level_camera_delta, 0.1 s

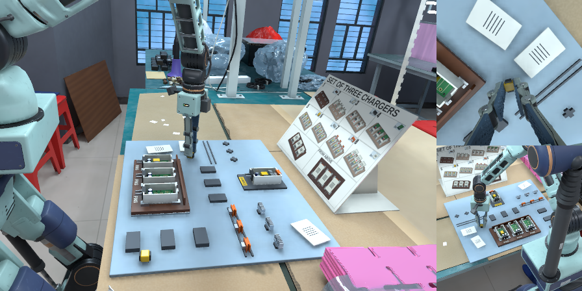R -52 445 947, 0 100 0, 32 0 95, 18. Base. Camera 489, 3 41 91, 100 -8 0

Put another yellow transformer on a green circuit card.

R500493500500500500496 B500500500
